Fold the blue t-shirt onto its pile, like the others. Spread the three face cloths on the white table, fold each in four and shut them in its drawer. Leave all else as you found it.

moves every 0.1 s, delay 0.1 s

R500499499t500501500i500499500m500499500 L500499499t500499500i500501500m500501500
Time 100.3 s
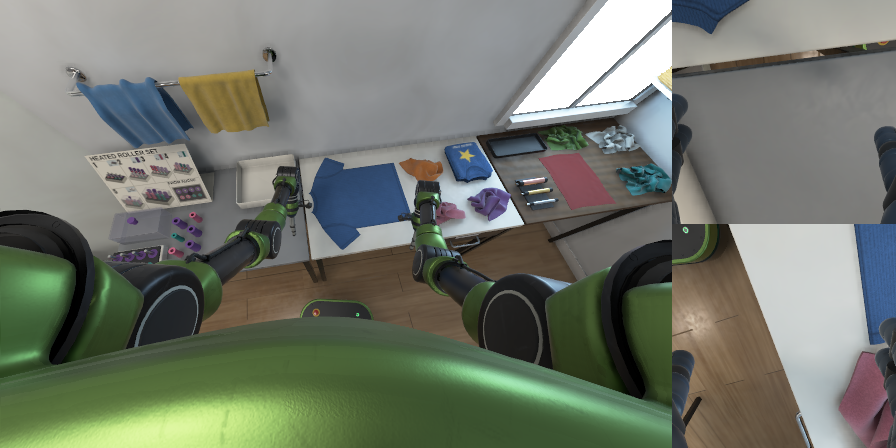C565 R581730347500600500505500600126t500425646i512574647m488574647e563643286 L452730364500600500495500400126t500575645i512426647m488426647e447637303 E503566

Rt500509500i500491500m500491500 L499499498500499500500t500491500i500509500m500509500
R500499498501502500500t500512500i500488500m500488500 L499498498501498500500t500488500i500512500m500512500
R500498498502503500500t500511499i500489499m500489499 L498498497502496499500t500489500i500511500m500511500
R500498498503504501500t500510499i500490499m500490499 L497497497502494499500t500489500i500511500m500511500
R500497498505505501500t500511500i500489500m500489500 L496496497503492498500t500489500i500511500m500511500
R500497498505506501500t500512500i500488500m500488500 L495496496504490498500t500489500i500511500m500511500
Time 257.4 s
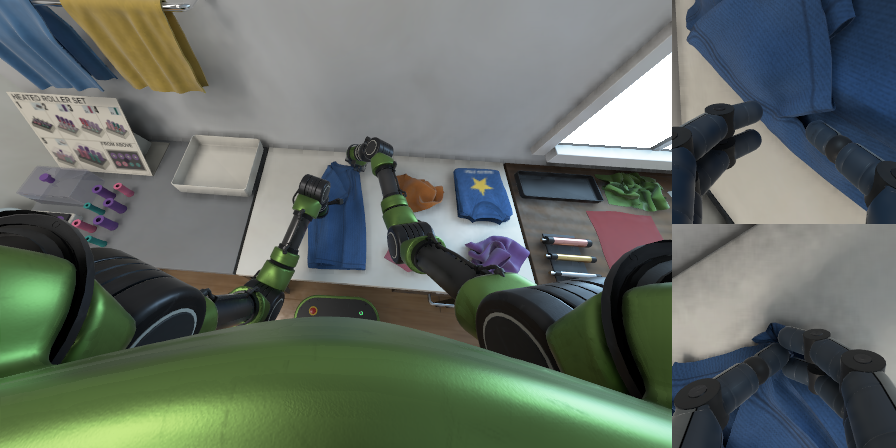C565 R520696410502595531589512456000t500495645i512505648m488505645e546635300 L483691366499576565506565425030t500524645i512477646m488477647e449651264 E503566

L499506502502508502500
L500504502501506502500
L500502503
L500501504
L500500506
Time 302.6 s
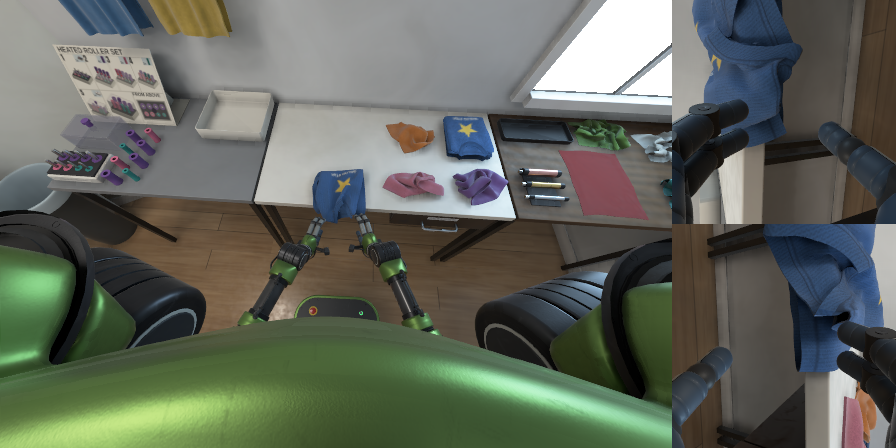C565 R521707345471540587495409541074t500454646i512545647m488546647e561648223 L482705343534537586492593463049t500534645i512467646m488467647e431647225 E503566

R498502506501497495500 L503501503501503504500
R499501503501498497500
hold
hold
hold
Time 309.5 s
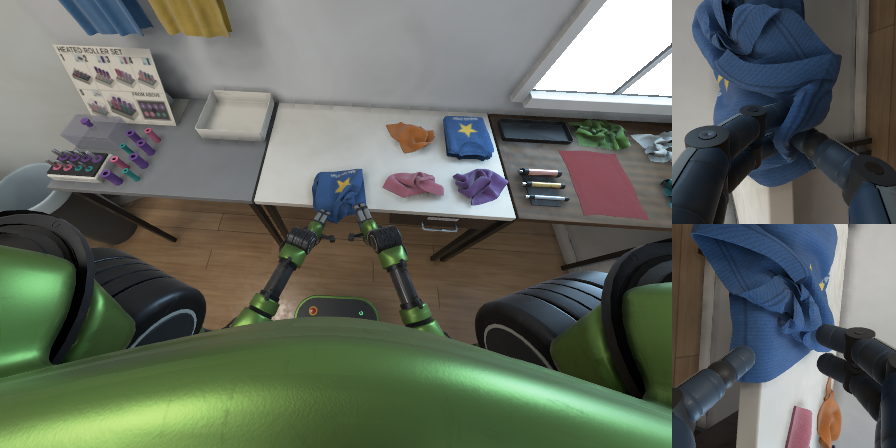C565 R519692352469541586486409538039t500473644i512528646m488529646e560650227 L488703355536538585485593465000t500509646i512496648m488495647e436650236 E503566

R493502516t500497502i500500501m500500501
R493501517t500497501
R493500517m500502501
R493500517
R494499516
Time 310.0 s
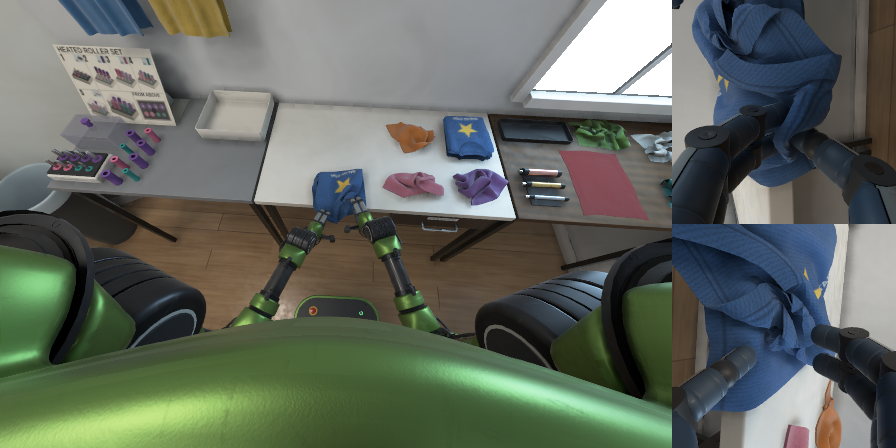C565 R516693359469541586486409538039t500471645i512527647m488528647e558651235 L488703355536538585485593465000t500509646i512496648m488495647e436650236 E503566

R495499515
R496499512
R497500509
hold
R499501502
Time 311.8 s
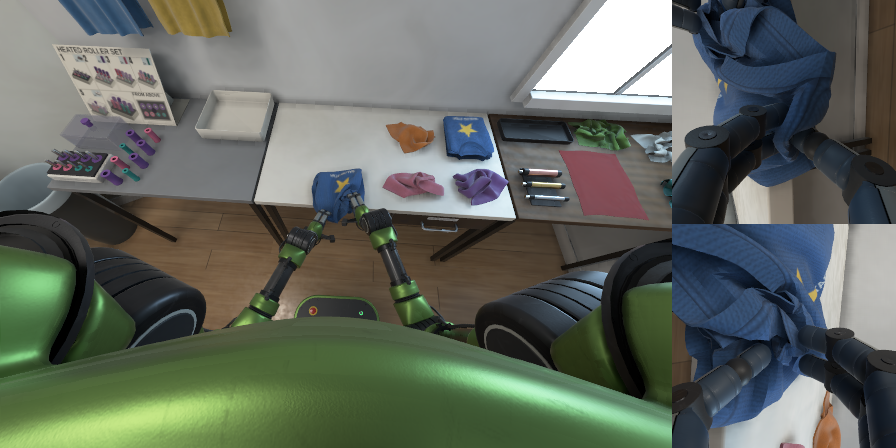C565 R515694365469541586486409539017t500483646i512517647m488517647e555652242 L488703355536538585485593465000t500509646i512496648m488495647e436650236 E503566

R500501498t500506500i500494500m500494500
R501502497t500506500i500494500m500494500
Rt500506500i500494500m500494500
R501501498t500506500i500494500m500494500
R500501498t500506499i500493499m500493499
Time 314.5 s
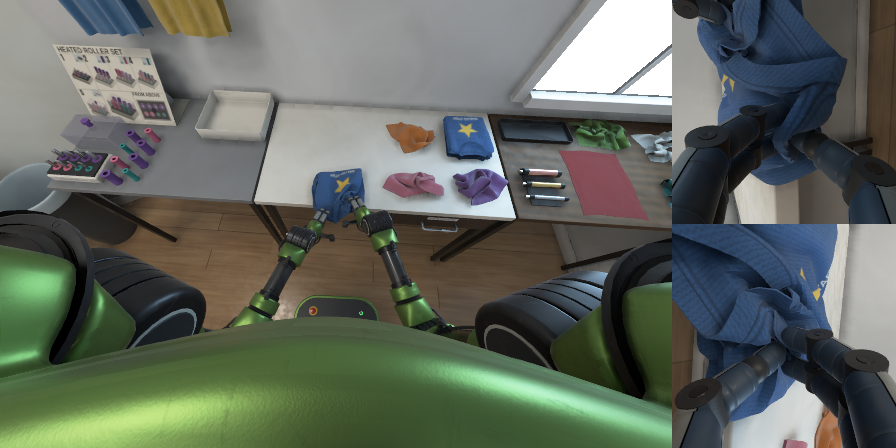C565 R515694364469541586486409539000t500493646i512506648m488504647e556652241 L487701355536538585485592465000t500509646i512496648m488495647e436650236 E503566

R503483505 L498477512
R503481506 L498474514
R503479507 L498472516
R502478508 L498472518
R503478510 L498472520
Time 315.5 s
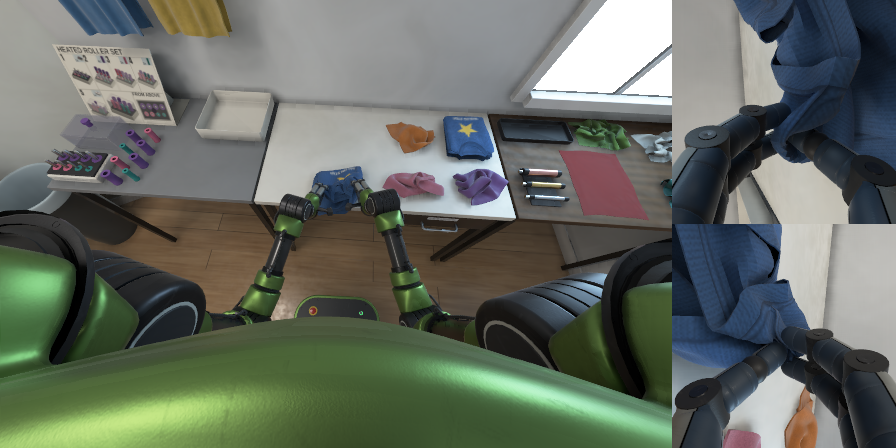C565 R518676373470543585486410540000t500493646i512506648m488504647e553652250 L486678371535540584484592463000t500509646i512496648m488495647e442652249 E503566

R503477522498500499500 L499472526497500502500
R503478523497501499500 L499474527497499502500
R503478524 L499476527497499502500
R503480525498500499500 L499478527
R503482525 L499480527
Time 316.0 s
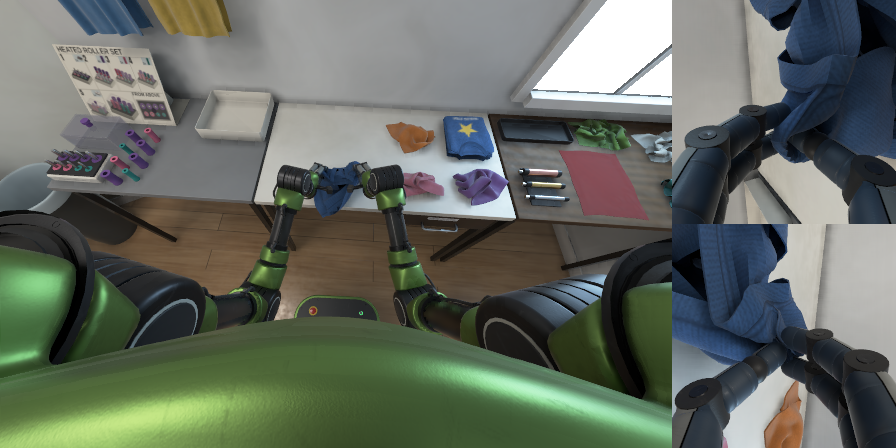C565 R519666383471546584485411544000t500493646i512506648m488504647e550650264 L485667383534546582483589458000t500509646i512496648m488495647e447651265 E503566

R502483525 L500481528499500500500
R502484526 L500482528
R502486526 L500484527
R502488525 L500487525
R501490521 L500489522
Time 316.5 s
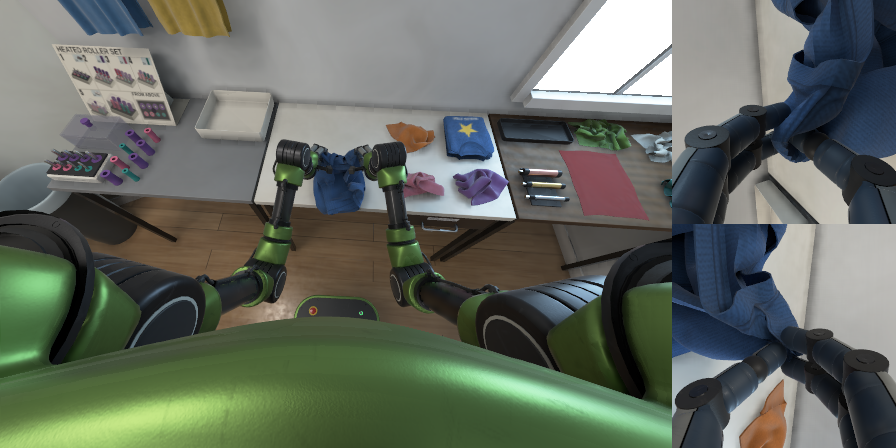C565 R520659395471547583484412545000t500493646i512506648m488504647e548647277 L485658396534547581482588456000t500509646i512496648m488495647e450648280 E503566

R501492518 L500491518
R501494513 L500493513
R501495509 L501495509
R500497505 L501497505
hold
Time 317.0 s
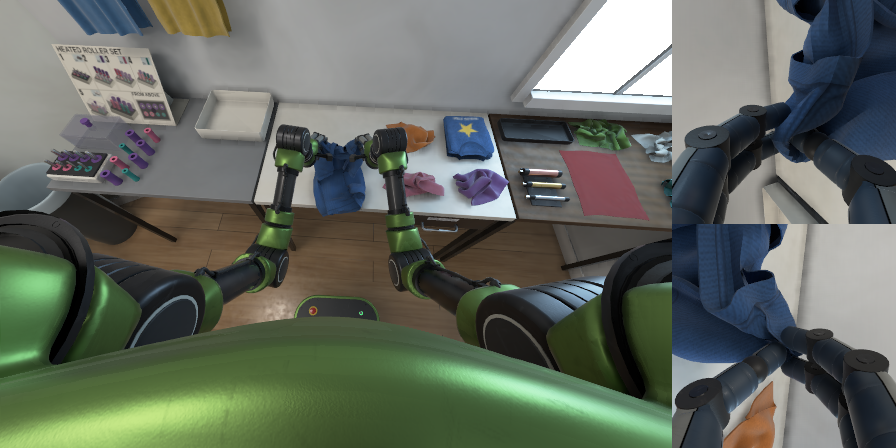C565 R521656403471547583484412545000t500493646i512506648m488504647e547644285 L485655404534547581482588456000t500509646i512496648m488495647e452644288 E503566

hold
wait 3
L500499498
hold
hold
L500499498
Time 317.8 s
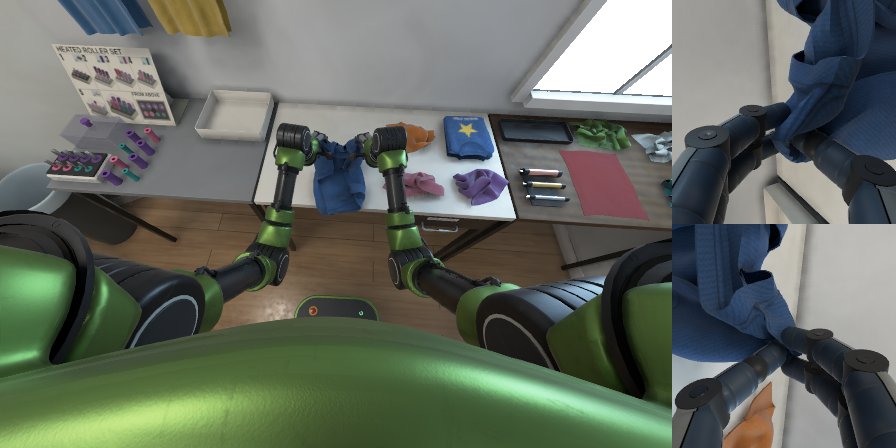C565 R521656404471547583484412545000t500493646i512506648m488504647e547643285 L485655405534547581482588456000t500509646i512496648m488495647e452644288 E503566

hold
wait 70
B494500500
B481500501
B467500501
B460500501
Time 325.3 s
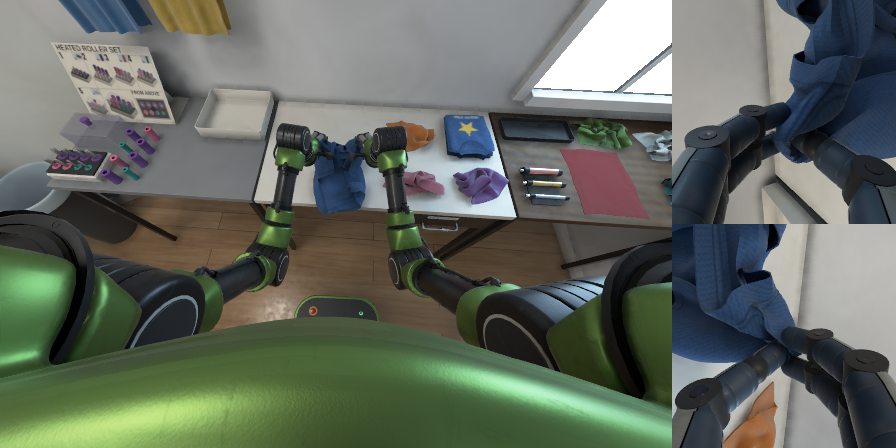C566 R520657403471548583484412545000t500493646i512506648m488504647e547643283 L485656403534548581482588456000t500509646i512496648m488495647e452644285 E503566

B462500501
B474500501
hold
hold
hold
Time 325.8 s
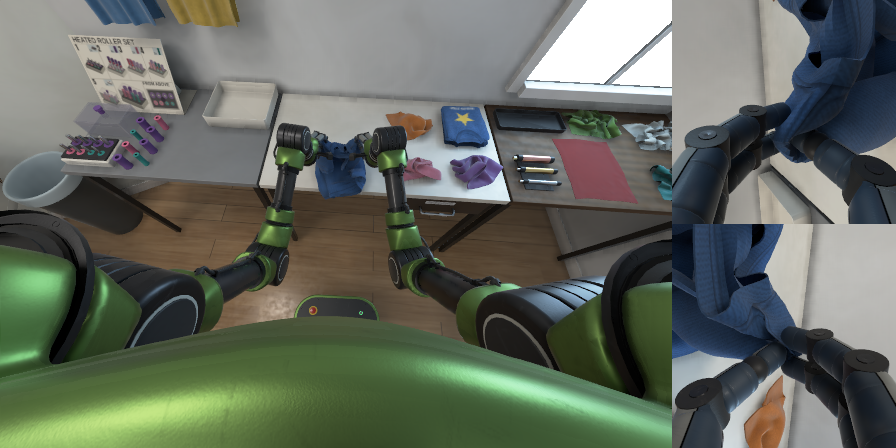C565 R521654406471547583484412544000t500493646i512506648m488504647e547643290 L485653407534546582482589457000t500509646i512496648m488495647e452644293 E503566

hold
hold
hold
hold
hold
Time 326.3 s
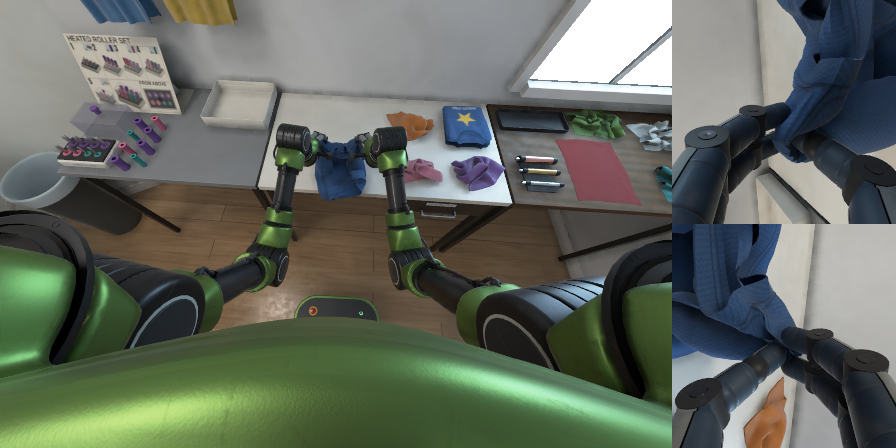C565 R521655404471547583484412544000t500493646i512506648m488504647e547643285 L485654404534547582482588456000t500509646i512496648m488495647e452644288 E503566

hold
hold
hold
hold
hold
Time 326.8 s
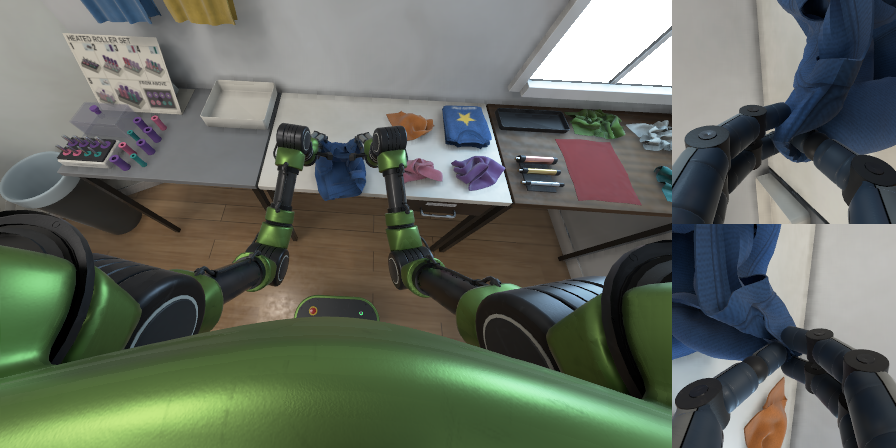C565 R521656404471547583484412545000t500493646i512506648m488504647e547643285 L485655404534547581482588456000t500509646i512496648m488495647e452644288 E503566

hold
hold
hold
hold
hold
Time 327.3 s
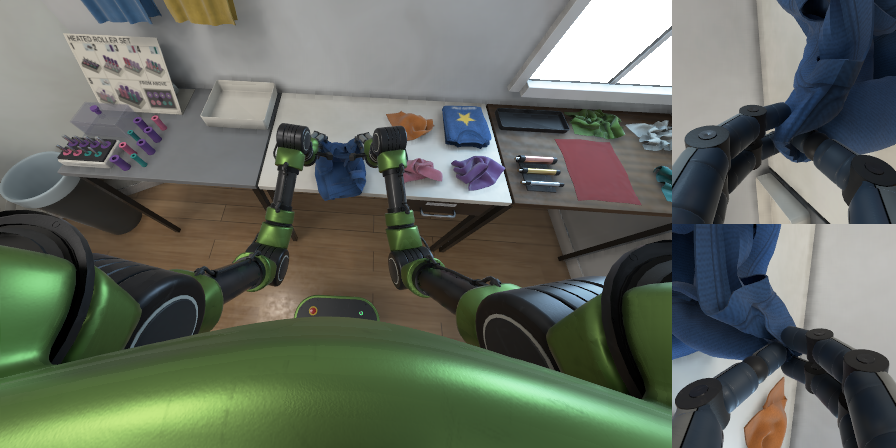C565 R521656404471547583484412545000t500493646i512506648m488504647e547643285 L485655405534547581482588456000t500509646i512496648m488495647e452644288 E503566

R500499499 L500499499
hold
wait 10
R500496498501500500500 L500496498501500500500
R501492498 L500493498
R501488497502500501500 L499489497502500499500
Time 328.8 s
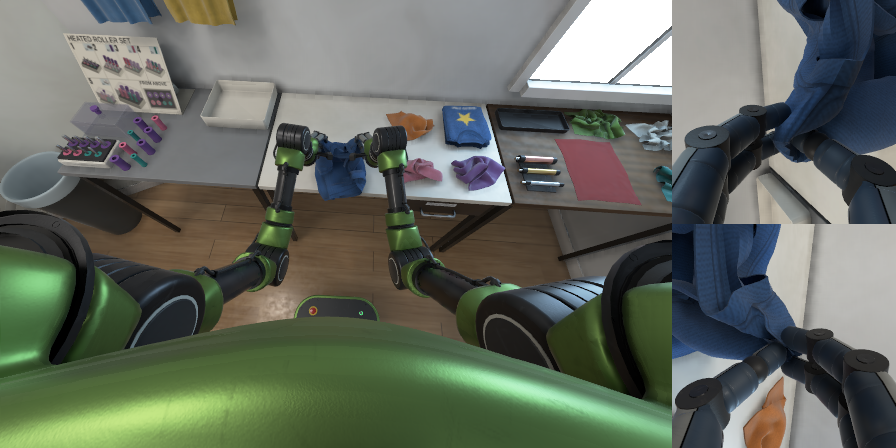C565 R521655404471547583484412544000t500493646i512507648m488504647e547643285 L485654405534547582482588457000t500509646i512496648m488495647e452644288 E503566

R502485496503501501500 L499485497503500499500
R502482495504501501500 L498482496504500498500
R503479494505501502500 L499479495505500498500
R503475492506501502500 L498476494505500498500
R503472491506501502500 L498474493506500498500
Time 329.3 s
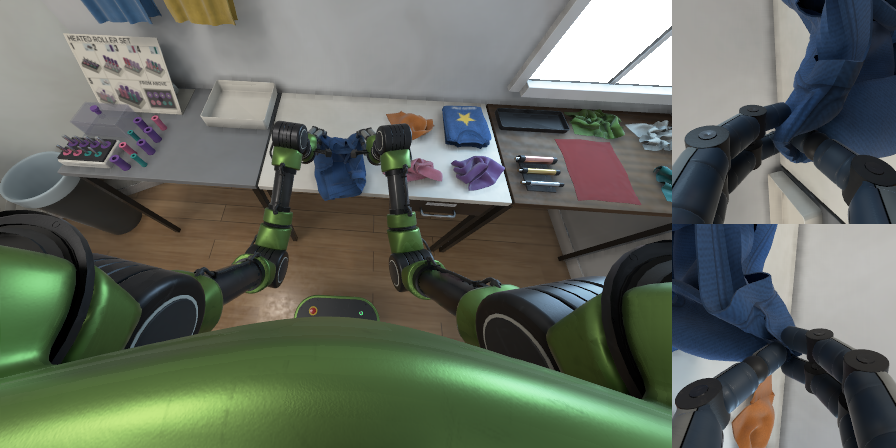C565 R521648403471542586486409539000t500493646i512507648m488504647e548644284 L485647403535541584484591462000t500509646i512496648m488495647e451645287 E503566

R503469489507501502500 L498471491507500497500
R503467488507501503500 L498468489507500497500
R502465486508501503500 L498465488508500497500
R502463485509501503500 L498463487508501497500
R501462484509501503500 L498463485508501497500
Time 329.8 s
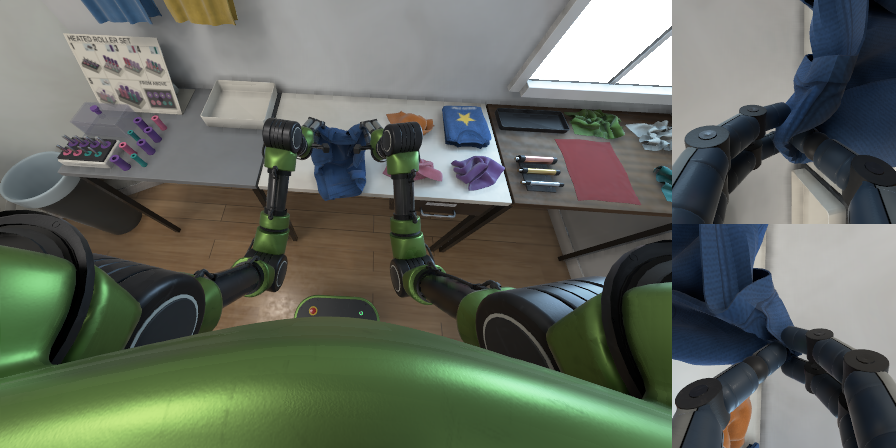C565 R523633398471531590491405529000t500493646i512507648m488504647e548645281 L484633399536531588488595472000t500509646i512496648m488495647e451646285 E503566

R501461482508501503500 L498462483508500497500
R500459479508501502500 L498460480508500497500
R499457476508500502500 L499457477508500497500
R499456474507500502500 L499456474507500497500
R499458472507500502500 L498458472507500497500
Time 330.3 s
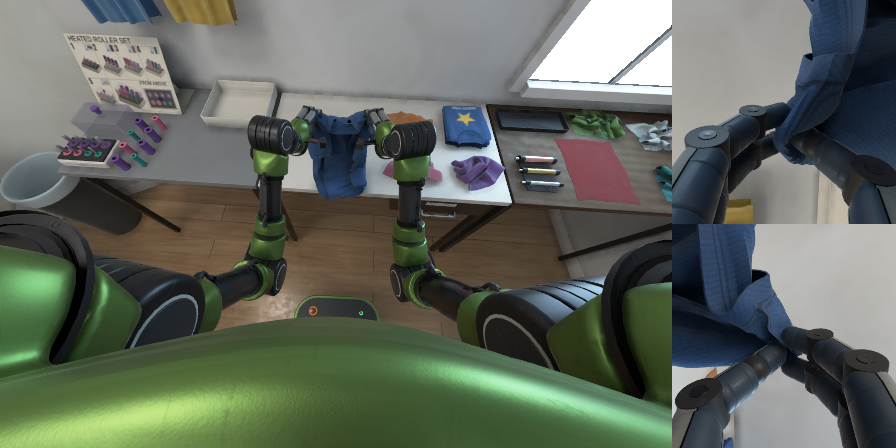C565 R523614389471518594495402517000t500493646i512507648m488504647e548646278 L483614391538518591493598483000t500509646i512496648m488495647e450647283 E503566

R499462473507500502500 L498462472507500497500
R499468474507500502500 L498468474507500497500
R499478477506500502500 L499478477506500497500
R499489481 L500489480
R499504484500500500500 L500504483500500500500
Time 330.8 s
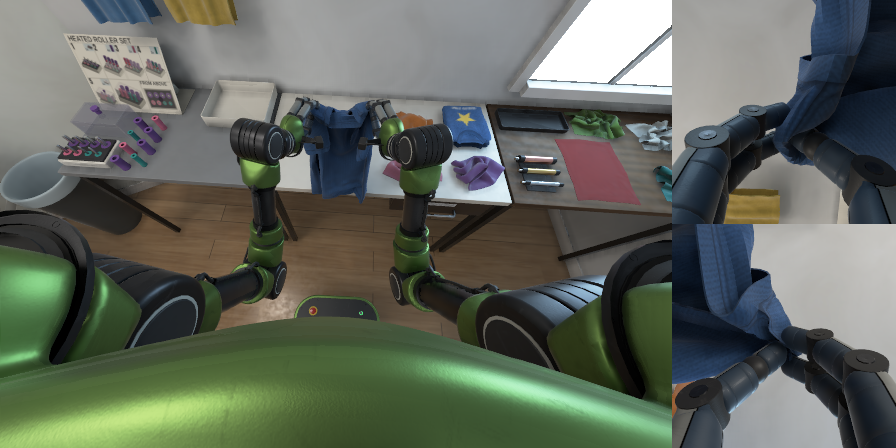C565 R522600378471508595498400508000t500493646i512507648m488504647e548647277 L482600380538508592497600493000t500509646i512496648m488495647e450647281 E503566

R499518486497500499500 L500517486497500501500
R500531487495500499500 L499532487495500502500t500474485
R500541487495500498500 L499540488495500502500
R500547489494500498500 L499547489494500503500
R499549491494500498500 L500550491494501503500
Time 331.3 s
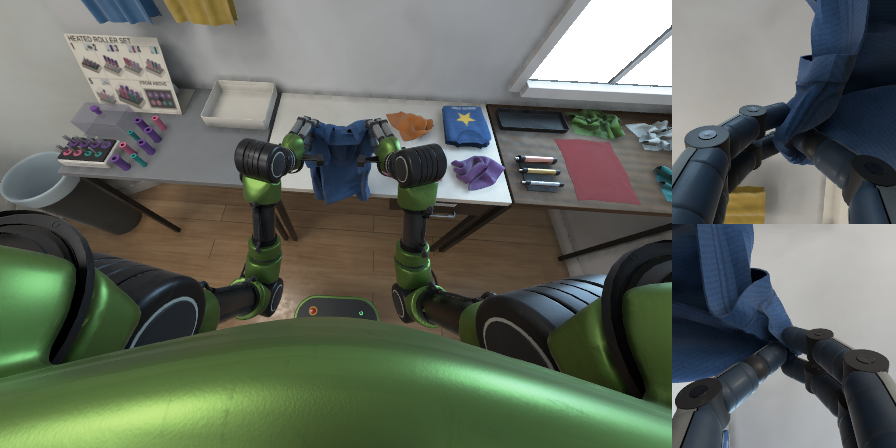C565 R522612372471514595496401513000t500493646i512507648m488504647e549650267 L482611374538513592495599488000t500509646i512496648m488495647e448650271 E503566

R500548494494500498500 L500549494494501503500
R500546497494500498500 L500546497494500502500
R500544498494500498500 L500543498494500502500
R500543499493500498500 L500542499494500503500
R500542499493500498500 L500542499494500503500
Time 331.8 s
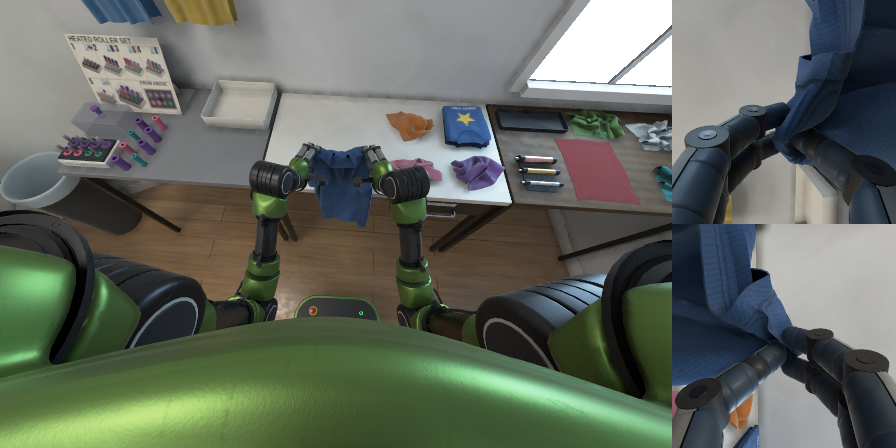C565 R522633371471524593493403523000t500493646i512507648m488504647e552652254 L482633373538524589491597478000t500509646i512496648m488495647e445652258 E503566

R500542499493500498500 L500542499494500503500
R500542500494500498500 L500542500494500503500
R500541500494500498500 L500541500494500503500
R500540500494500498500 L500540500493500502500
R500538500494500498500 L500538500493500502500
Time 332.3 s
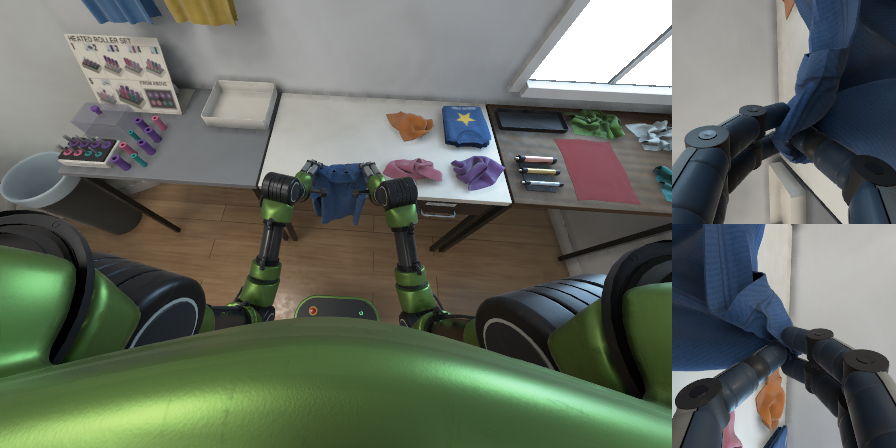C565 R522653371472534590490406532000t500493646i512507648m488504647e553652250 L482653373537534587486594469000t500509646i512496648m488495647e444652254 E503566

R500535501494500498500 L500535501494500502500
R500531503494500498500 L500532503495500503500
R500527507495500499500 L501527507496500502500
R500524511496500499500 L501523511496500502500
R501520514497500499500 L500519514
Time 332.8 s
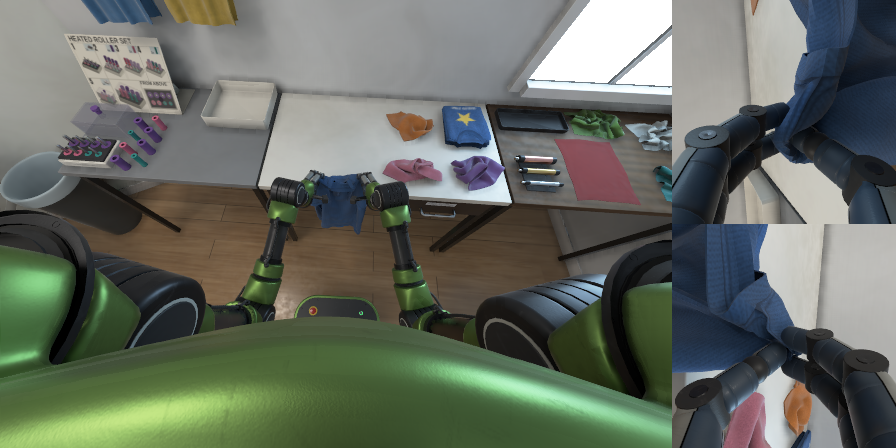C565 R522668373473542587488409540000t500493646i512507648m488504647e553652250 L482669375535542584484591461000t500509646i512496648m488495647e444652254 E503566

R501517516497500499500 L500516516497500501500
R501513515 L500514514
R501511512498500499500 L501511513498500501500
R501508509 L501508509
R500505507499500499500 L501505507499500501500
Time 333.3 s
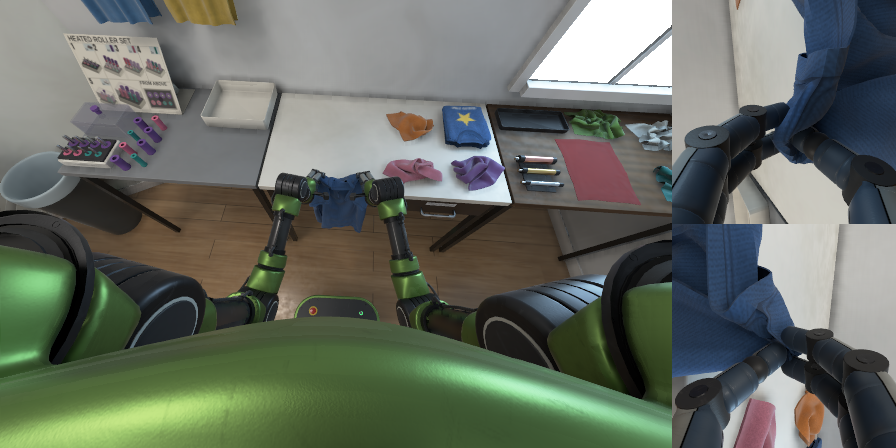C565 R522676380474546585486411544000t500493646i512507648m488504647e552651256 L483676382535546582482589458000t500509646i512496648m488495647e446652260 E503566

R500503504 L500503503
hold
hold
hold
hold
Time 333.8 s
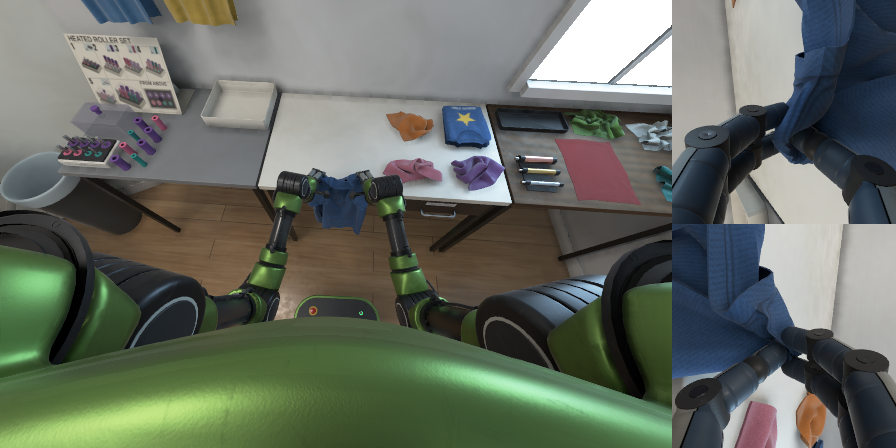C565 R523677381474547585486412545000t500493646i512506648m488504647e551651259 L483677383534547581482588457000t500509646i512496648m488495647e446651263 E503566

hold
hold
hold
hold
hold
R500499501 L500499502
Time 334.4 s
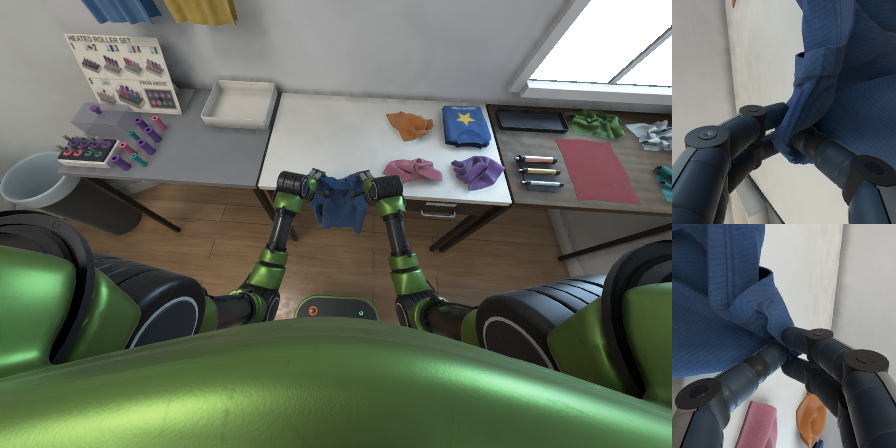C565 R523677381474547585486412545000t500493646i512507648m488504647e551651259 L483677383534547581482588457000t500509646i512496648m488495647e446651263 E503566

R500499503 L500499504
R500499507 L500499507
R501499509 L501500509
R501499512 L501500512
R501499514 L501499514
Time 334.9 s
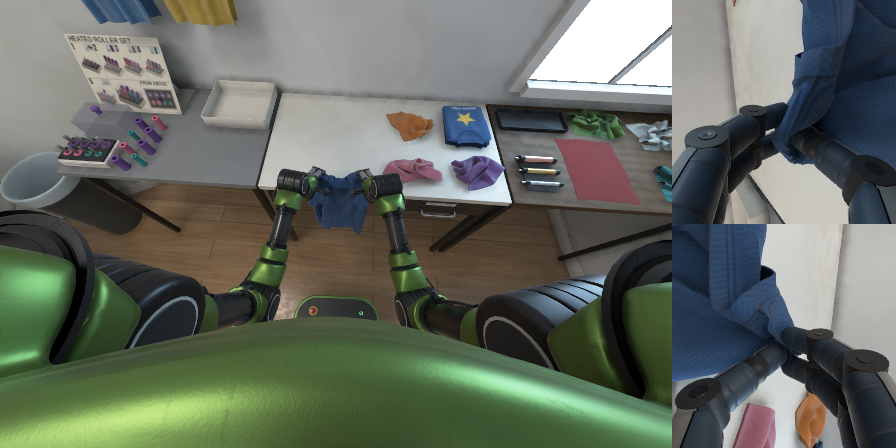C565 R523677384474547584486412545000t500493646i512507648m488504647e551651261 L483677386535547581482588457000t500509646i512496648m488495647e447651265 E503566

R501499517 L501499517
R501499520501500501500 L501499519501500499500
R501499522 L501499522
R501499523 L501499523
R501499524501500500500 L501498524501500500500
